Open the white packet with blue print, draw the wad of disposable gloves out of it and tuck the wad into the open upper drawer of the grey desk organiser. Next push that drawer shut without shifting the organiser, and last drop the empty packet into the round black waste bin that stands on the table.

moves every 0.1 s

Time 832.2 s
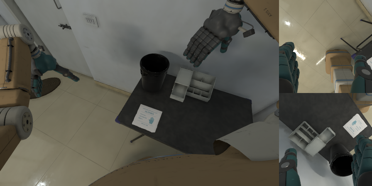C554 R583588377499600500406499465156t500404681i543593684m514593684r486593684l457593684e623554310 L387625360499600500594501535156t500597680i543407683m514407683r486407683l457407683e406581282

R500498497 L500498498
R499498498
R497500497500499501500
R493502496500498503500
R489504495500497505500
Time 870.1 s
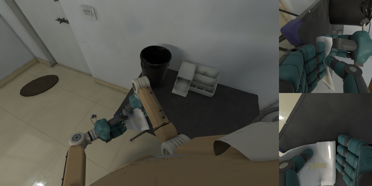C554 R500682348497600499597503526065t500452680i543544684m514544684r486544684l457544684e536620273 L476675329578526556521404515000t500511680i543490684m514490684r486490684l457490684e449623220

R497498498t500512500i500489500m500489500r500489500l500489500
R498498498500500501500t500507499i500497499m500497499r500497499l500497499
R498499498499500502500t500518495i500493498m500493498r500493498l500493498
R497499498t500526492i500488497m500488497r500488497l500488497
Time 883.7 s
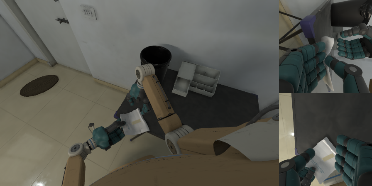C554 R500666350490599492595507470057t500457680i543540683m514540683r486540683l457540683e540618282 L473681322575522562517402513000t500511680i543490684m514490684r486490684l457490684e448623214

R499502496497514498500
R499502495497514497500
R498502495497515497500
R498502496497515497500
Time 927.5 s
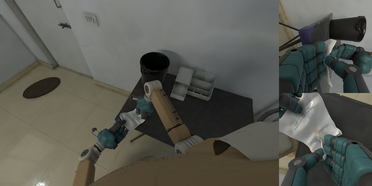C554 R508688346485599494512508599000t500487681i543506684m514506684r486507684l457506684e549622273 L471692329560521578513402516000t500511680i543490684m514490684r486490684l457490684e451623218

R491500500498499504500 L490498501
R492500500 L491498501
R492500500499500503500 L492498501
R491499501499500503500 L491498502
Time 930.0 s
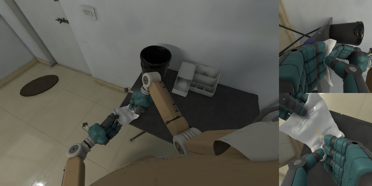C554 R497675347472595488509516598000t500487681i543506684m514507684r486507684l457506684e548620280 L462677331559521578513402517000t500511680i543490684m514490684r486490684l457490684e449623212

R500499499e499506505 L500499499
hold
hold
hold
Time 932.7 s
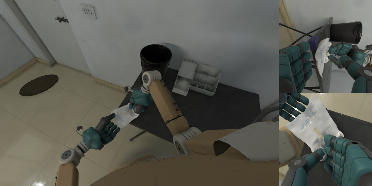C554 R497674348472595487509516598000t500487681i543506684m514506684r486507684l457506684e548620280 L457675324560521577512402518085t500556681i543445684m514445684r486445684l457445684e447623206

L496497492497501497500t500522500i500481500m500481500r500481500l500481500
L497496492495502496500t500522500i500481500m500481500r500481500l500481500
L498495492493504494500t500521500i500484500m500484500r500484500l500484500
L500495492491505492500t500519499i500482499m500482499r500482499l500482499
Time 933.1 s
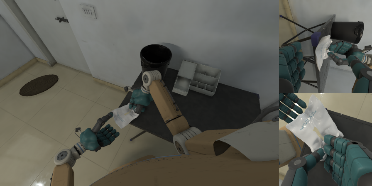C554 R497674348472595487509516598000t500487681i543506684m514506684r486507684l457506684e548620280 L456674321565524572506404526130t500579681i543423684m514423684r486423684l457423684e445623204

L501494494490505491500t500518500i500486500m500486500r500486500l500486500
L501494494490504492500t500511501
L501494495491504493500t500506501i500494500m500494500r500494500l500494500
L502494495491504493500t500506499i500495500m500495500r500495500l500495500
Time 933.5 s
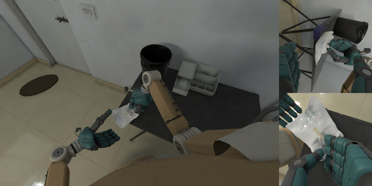C554 R497674348472595487509516598000t500487681i543506684m514506684r486507684l457506684e548620280 L457672318572526565496409540156t500593682i543410684m514410684r486410684l457410684e441623205

L502495495492504494500t500504499
L502496495492504494500
L502496496493503494500
L503496497492503495500
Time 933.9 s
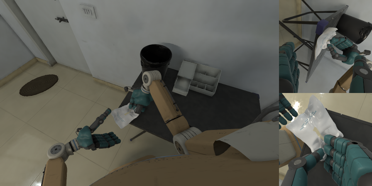C554 R497674347472595487509516598000t500487681i543506684m514506684r486507684l457506684e548620280 L458671316577526558490415552156t500597681i543407684m514407684r486407684l457407684e438623207

L503496497492503495500
L503496496492503495500
L504497496491503495500
L504497497491503495500
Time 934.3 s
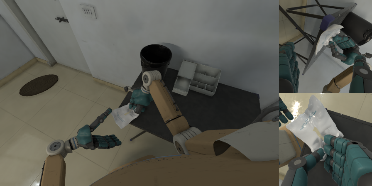C554 R497674347472595487509516598000t500487681i543506684m514507684r486507684l457506684e548620280 L459670315581527552486423562156t500597681i543407684m514407684r486407684l457407684e436623210

L505497497491503496500
L505498496490502496500
L505497496490502496500
L506497497490503496500
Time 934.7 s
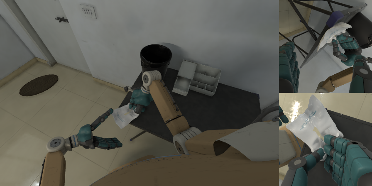C554 R497674347472595487509516598000t500487681i543506684m514507684r486507684l457506684e548620280 L461669314585529544484435574156t500597681i543407684m514407684r486407684l457407684e436623212

L506498497490503496500
L507498497489502496500
L507499497489502496500
L508498498489503497500
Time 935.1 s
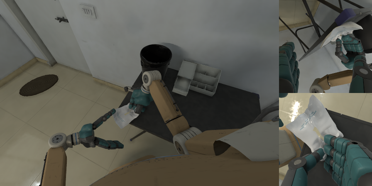C554 R497674347472595487509516598000t500487681i543506684m514507684r486507684l457506684e548620280 L464669313588531536483450585156t500596681i543407684m514407684r486407684l457407684e436623215

L508498498488503497500
L508498497488502497500
L507499497489502497500
L507499498490502498500
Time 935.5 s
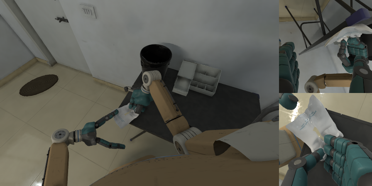C554 R497674347472595487509516598000t500487681i543506684m514507684r486507684l457506684e548620280 L467669312590532528483466593156t500596681i543407684m514407684r486407684l457407684e436623219

L507499498490502498500
L507499498490502497500
L507499498490502497500
L507499498490502498500
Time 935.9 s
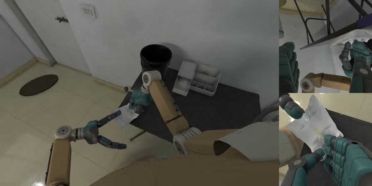C554 R497674347472595487509516598000t500487681i543506684m514507684r486507684l457506684e548620280 L470669311592532521485482597156t500596681i543407684m514407684r486407684l457407684e437623223

L507499497490502498500
L507499498490502498500
L507500498490502498500
L507499497490502498500
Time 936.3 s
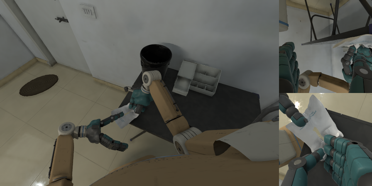C554 R497674347472595487509516598000t500487681i543506684m514507684r486507684l457506684e548620280 L473670310594532513487498599156t500596681i543407684m514407684r486407684l457407684e437622227

L507499497490502498500
L506499498491501498500
hold
hold
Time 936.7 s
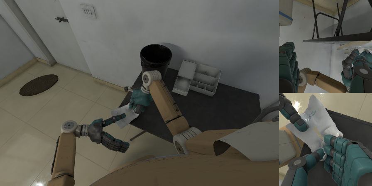C554 R497674347472595487509516598000t500487681i543506684m514507684r486507684l457506684e548620280 L475670310595531509488508599156t500596681i543407684m514407684r486407684l457407684e437622230

L500498499500501500500
hold
hold
L505500502
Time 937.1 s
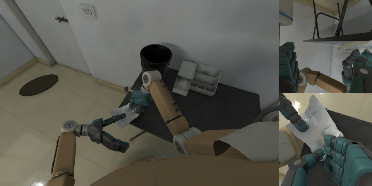C554 R497674347472595487509516598000t500487681i543506684m514507684r486507684l457506684e548620280 L475670310595531508489508599156t500596681i543407684m514407684r486407684l457407684e437622230

L511502505
L514502506
L513502506
L511503505
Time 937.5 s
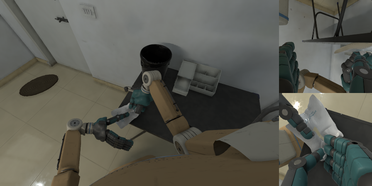C554 R497674347472595487509516598000t500487681i543506684m514507684r486507684l457506684e548620280 L481672313595531508489508599156t500596681i543407684m514407684r486407684l457407684e440621233

L510504504
L509504504
L507505503
L506507502
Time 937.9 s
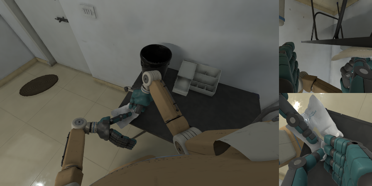C554 R497674347472595487509516598000t500487681i543506684m514507684r486507684l457506684e548620280 L484674314595530508489508599156t500596681i543407684m514407684r486407684l457407684e442621236

L505507501
hold
L500500500
hold
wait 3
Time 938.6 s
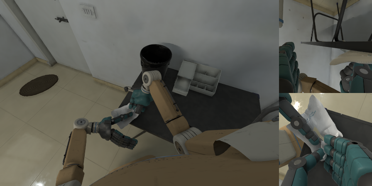C554 R497674347472595487509516598000t500487681i543506684m514507684r486507684l457506684e548620280 L485676315595531508489508599156t500596681i543407684m514407684r486407684l457407684e442620238

L500500499
L500501499
L500502499
L500502499
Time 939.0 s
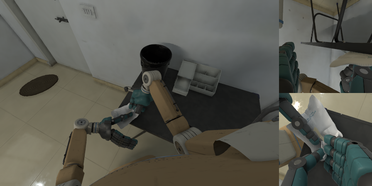C554 R497674347472595487509516598000t500487681i543506684m514507684r486507684l457506684e548620280 L485677315595531508489508599156t500596681i543407684m514407684r486407684l457407684e442620238

L500502499
L500502499
L500502499
L500502499
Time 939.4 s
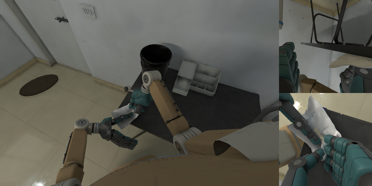C554 R497674347472595487509516598000t500487681i543506684m514507684r486507684l457506684e548620280 L485679315595531508489508599156t500596681i543407684m514407684r486407684l457407684e441620239

L500503498
L500503498
L500498499500500500500
L500497499499500500500t500500499
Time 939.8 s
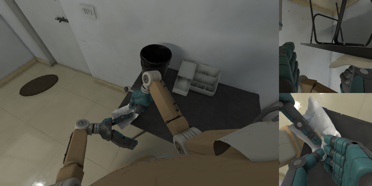C554 R497674347472595487509516598000t500487681i543506684m514507684r486507684l457506684e548620280 L485680315595530509489506599156t500596681i543407684m514407684r486407684l457407684e441620239

L500498499
hold
hold
Lt500501500
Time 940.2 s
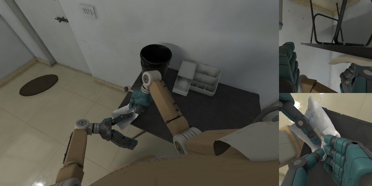C554 R497674347472595487509516598000t500487681i543506684m514507684r486507684l457506684e548620280 L485679315595530508489507599156t500596680i543407684m514407684r486407684l457407684e441620239

Lt500501500
hold
L499500499
L499502499
L500503499
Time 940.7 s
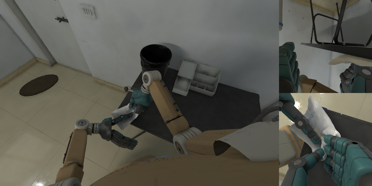C554 R497674347472595487509516598000t500487681i543506684m514507684r486507684l457506684e548620280 L485680315595530508489507599156t500597680i543407684m514407684r486407684l457407684e441620240

L500503499
L500503498
hold
hold
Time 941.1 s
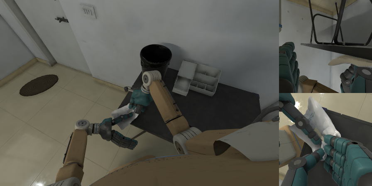C554 R497674347472595487509516598000t500487681i543506684m514507684r486507684l457506684e548620280 L485680316595530509489505599156t500597680i543407684m514407684r486407684l457407684e441620240

L500503498
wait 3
R499498499 L500503498
R498496499
R497494499500500501500
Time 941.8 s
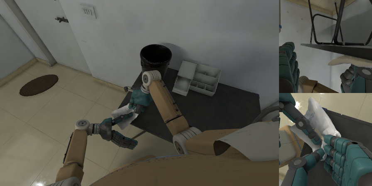C554 R497673348472595487509516598000t500487681i543506684m514507684r486507684l457506684e548620280 L485680316595530509489504599156t500597680i543407684m514407684r486407684l457407684e440620240

R496494499 L500503498
R496494498
R496494498499500501500
R496495498
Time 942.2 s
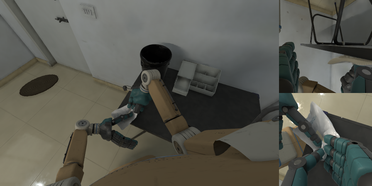C554 R495671347471595487509516598000t500487681i543506684m514507684r486507684l457506684e547620281 L485681316595530509489504599156t500597680i543407684m514407684r486407684l457407684e440620240

R497495499
R497495499500499501500
R496494499
R496495499499500501500
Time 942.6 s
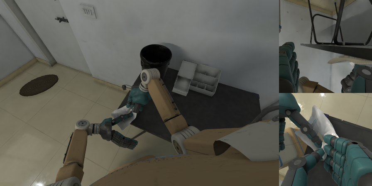C554 R494670347470594486508517598000t500487681i543506684m514507684r486507684l457506684e546619281 L485681316595530509489504599156t500597680i543407684m514407684r486407684l457407684e440620240

R496495499
R497495498500500501500
R496494498 Lt500500501
R496495499500500501500
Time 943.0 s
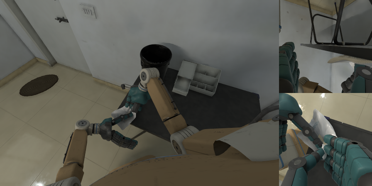C554 R492668347469594486508517598000t500487681i543506684m514507684r486507684l457506684e545619281 L485680316595530509489504599156t500597680i543407684m514407684r486407684l457407684e440620240

R496495499
R496495499499500501500
R495494499
R496494500500499501500 L500504497t500498501
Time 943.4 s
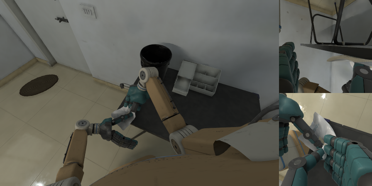C554 R490667347468594485508519598000t500487681i543506684m514507684r486507684l457506684e544619282 L485680316595530509489503599156t500597680i543407684m514407684r486407684l457407684e441620240

R496495500500499502500
R496495499
R496495499 L500503497
R495495499500500501500
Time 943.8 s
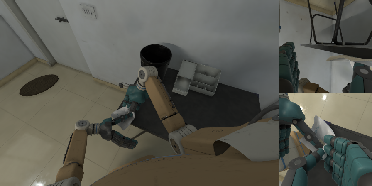C554 R488666347467593484507519598000t500487681i543506684m514507684r486507684l457506684e544619282 L485681316595530510489503599156t500597680i543407684m514407684r486407684l457407684e440620240

R495495500 L500503497494500500500
R496495500500500501500 Lt500497501
R496495499499500501500
R496494499
